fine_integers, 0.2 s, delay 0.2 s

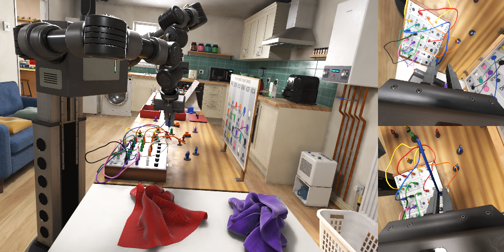R 458 17 985, -16 43 -89, 94 34 0, 9. L 434 65 1103, 5 -7 -100, 77 64 0, 26. Base. Camera 908 -865 1215, -37 90 -23, 91 40 10
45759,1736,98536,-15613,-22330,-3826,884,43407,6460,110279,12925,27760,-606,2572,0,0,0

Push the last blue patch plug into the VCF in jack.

45279,184,98454,-14429,-22791,-3642,18,43236,6830,112027,12926,27754,-603,2572,12,0,0
